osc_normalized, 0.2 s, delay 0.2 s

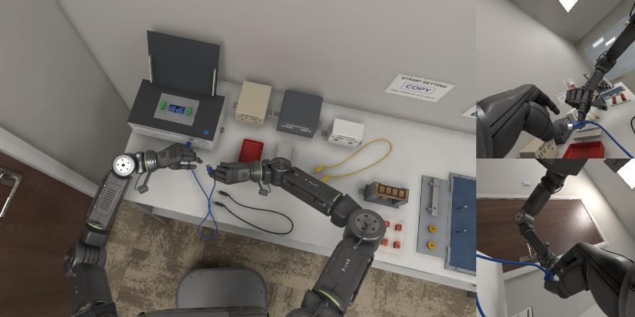R 500 -16 152, 36 83 -42, -45 55 70, 5, tips 14 26 104, 14 49 106, 6 37 52, -8 36 47, -18 35 43. L 520 34 183, -4 -78 -62, -25 61 -75, 10, tips 13 -23 104, 13 -55 106, 5 -36 62, -8 -34 55, -18 -33 49. Base. Camera 218 -74 1159, 31 -2 -95, -4 -100 1

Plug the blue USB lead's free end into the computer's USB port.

[0.068, -0.178, -0.066, -0.152, 0.038, -0.165, 1.00, 0.000, 0.000, 0.000, 0.000, 0.000, 0.000, 0.000, 0.000, 0.000, 0.000, 0.000, 0.000, 0.000, 0.000, 0.000, 0.042, -0.123, 0.003, 0.051, -0.276, -0.088, 0.75, 0.000, 0.000, 0.000, 0.000, 0.000, 0.000, 0.000, 0.000, 0.000, 0.000, 0.000, 0.000, 0.000, 0.000, 0.000, 0.000, 0.000, 0.000]
